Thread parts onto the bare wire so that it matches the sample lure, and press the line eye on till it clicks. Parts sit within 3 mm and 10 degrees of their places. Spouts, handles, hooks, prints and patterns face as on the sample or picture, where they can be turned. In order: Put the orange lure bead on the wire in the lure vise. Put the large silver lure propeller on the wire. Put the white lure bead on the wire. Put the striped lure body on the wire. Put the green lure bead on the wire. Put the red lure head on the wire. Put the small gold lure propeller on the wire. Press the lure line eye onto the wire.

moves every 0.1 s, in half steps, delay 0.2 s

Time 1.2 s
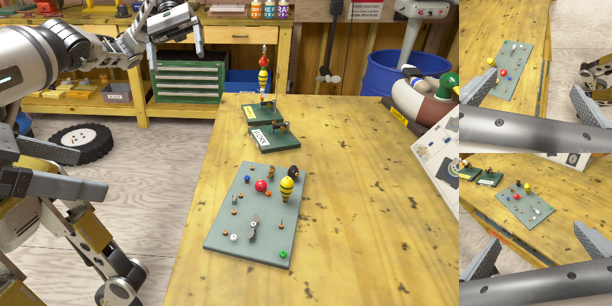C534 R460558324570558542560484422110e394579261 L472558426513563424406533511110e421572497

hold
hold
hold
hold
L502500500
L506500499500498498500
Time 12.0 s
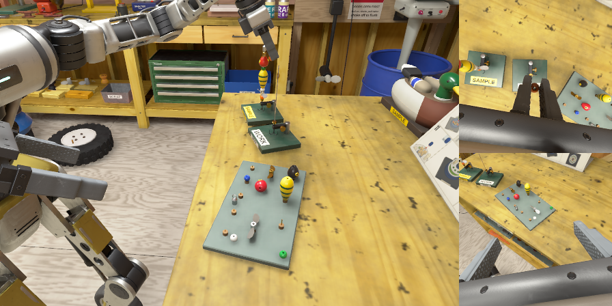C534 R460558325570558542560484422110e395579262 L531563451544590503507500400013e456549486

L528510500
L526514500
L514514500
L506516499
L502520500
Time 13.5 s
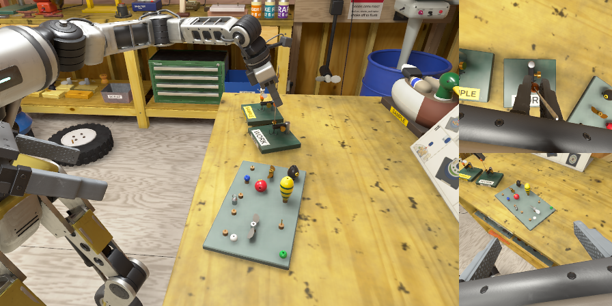C534 R460558325570558542560484422110e395579261 L536600451544590503506500400013e452555489

L500518498
L500506500
hold
hold
L500500500500500500540
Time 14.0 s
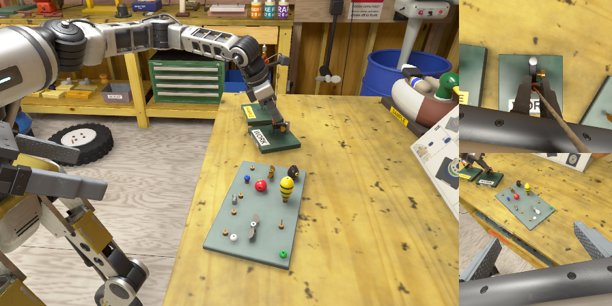C534 R460558325570558542560484422110e395579262 L536608451544590503506500400013e452556489

L500500500500500500540
L500500500500500500540
L500498500500500500534
hold
hold
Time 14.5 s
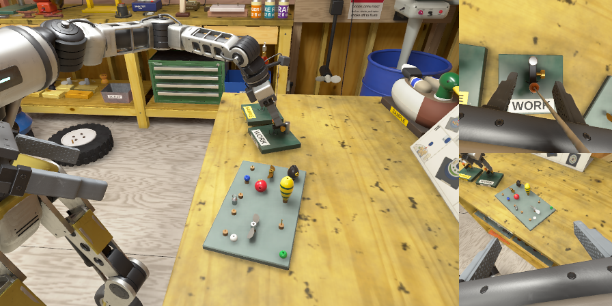C534 R460558325570558542560484422110e395579262 L536608451544590503506500400080e452556489

L498498500
L490482499
L477462497
L461440494
L451432485500502500500
L457452454500506498500
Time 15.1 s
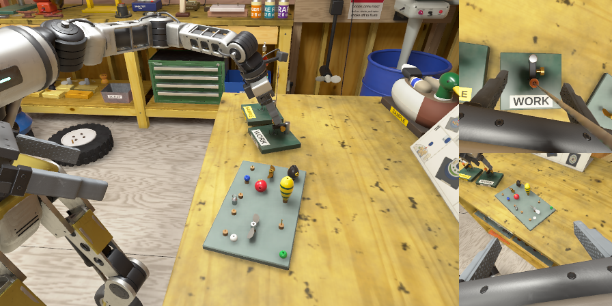C534 R460558325570558542560484422110e395579262 L533602450544590503506500400080e449553491

L468482420499510494500
L479504400499512492500
L485514395499512492500
L484518395499512494500
L486516393499512492500
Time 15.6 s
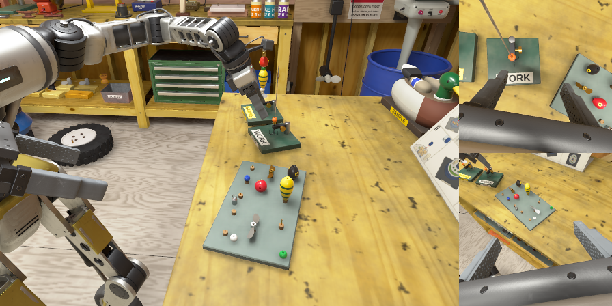C534 R460558325570558542560484422110e395579262 L524594432548588499499499400080e453555488

L486516395499514492500
L486518395499514492500e548524442
L486518395499512492500
L486514395497512492500
L485516395499514492500
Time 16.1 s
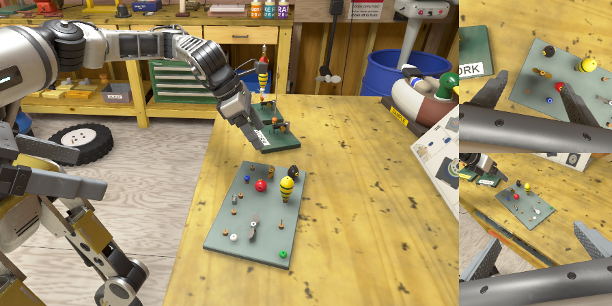C534 R460558325570558542560484422110e395579262 L520599404554584492487499401080e467563473

L485516395499514492500
L485516395499512492500
L487516397499512492500
L487522401499512492500
L487530411499512492500
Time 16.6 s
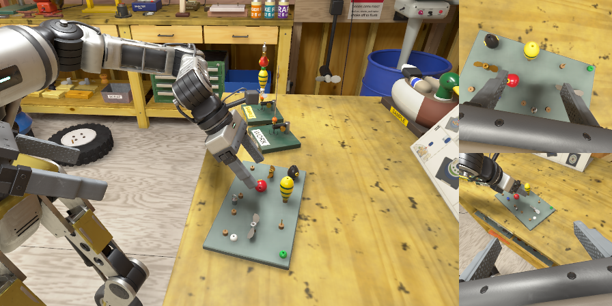C534 R460558325570558542560484422110e395579262 L516603375559580485475500403080e476571452

L492536443
L496536476498504498500e499510482
L499522494
hold
L500502500500500500500
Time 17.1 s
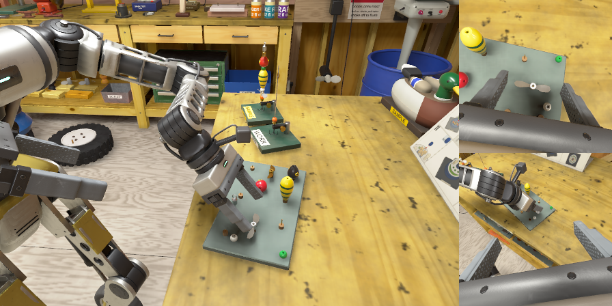C534 R460558325570558542560484422110e395579262 L514612359561577480469500405080e477575442

hold
L500502500
L506516499
L510532499
L508538499
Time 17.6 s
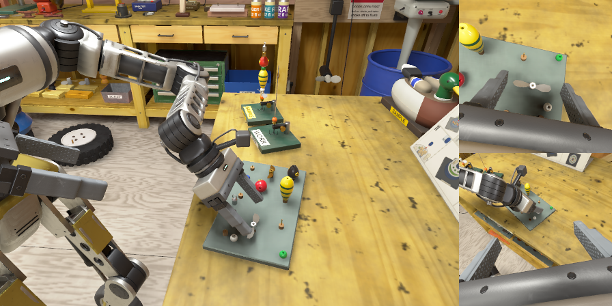C534 R460558325570558542560484422110e395579262 L514612359561577480469500405080e477576442

L504532499
L500518500
hold
L500500500
hold
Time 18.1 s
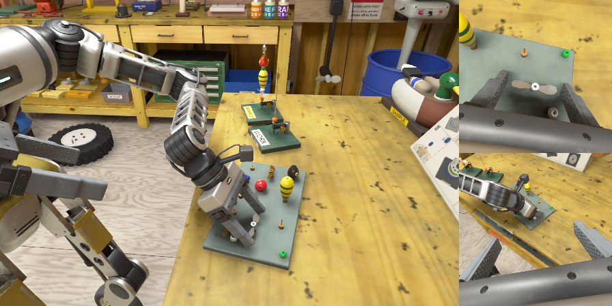C534 R460558325570558542560484422110e395579262 L515620359561577480468500405080e475578442

L500500500500500500483
hold
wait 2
L500496500
L500478500
L501456504
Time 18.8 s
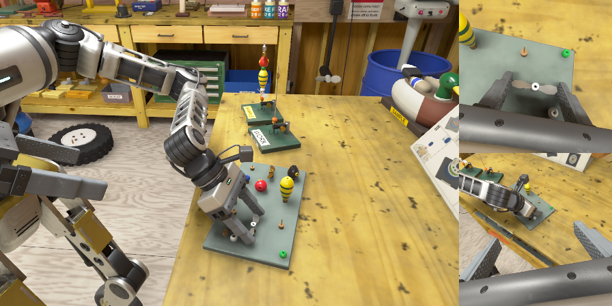C534 R460558325570558542560484422110e395579262 L515620359561577480468500405067e476578442

L505434521500494500500
L510424543500490500500
L516432568500484500500
L521442588500480500500
L523448598500478500500
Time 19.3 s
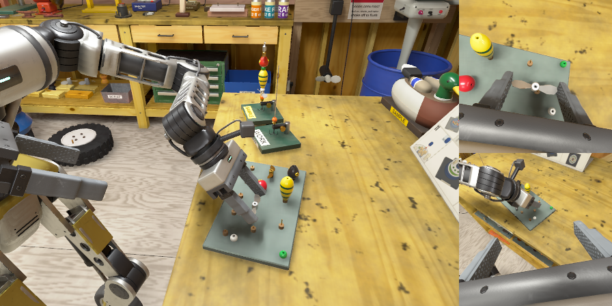C534 R460558325570558542560484422110e395579262 L517605365562576483473500404067e477571447

L523448598502478500500
L523450598502476500500e484462559
L525450597500476500500e480464558
L523448598500478502500
L523448598500478502500
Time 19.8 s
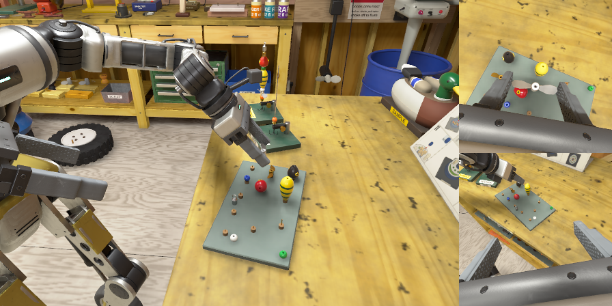C534 R460558325570558542560484422110e395579262 L523591391565576496494500400067e473563464

L523448600500478500500
L523450598500478500500
L523448598502476500500
L523448598502476500500
L521448598500478500500
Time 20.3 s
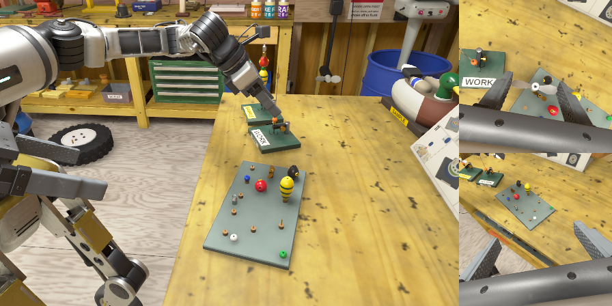C534 R460558325570558542560484422110e395579262 L529577418563577509515500401067e465556476

L521450598500478500500
L520452596500478500500
L519460590502478498500
L513488563502484498500
L507516533
